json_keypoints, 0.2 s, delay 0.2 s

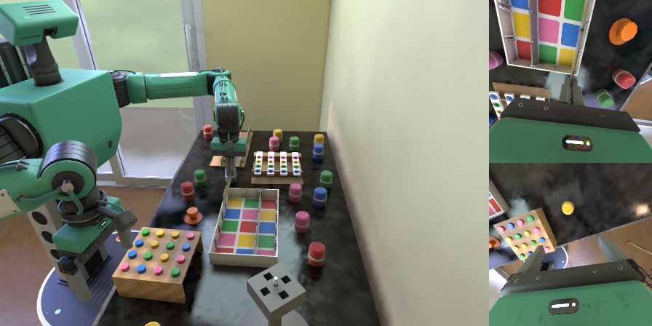R 509 -415 241, 0 0 -100, 0 -100 0, 110. L 565 119 121, -1 -1 -100, -99 -17 1, 2. Base. Camera 873 -715 684, -25 82 -51, 96 28 -4
{"right": {"points": [509.3, -415.2, 361.0, 509.1, -350.1, 241.0, 509.1, -480.1, 240.9]}, "left": {"points": [566.0, 120.1, 240.9, 554.0, 117.6, 121.0, 575.8, 121.2, 120.8]}, "base": [0.0, 0.0, 0.000]}

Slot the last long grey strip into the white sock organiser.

{"right": {"points": [509.3, -415.5, 360.3, 509.0, -350.5, 240.4, 509.0, -480.5, 240.3]}, "left": {"points": [608.0, 31.9, 240.1, 597.7, 29.0, 120.2, 617.4, 32.3, 120.0]}}
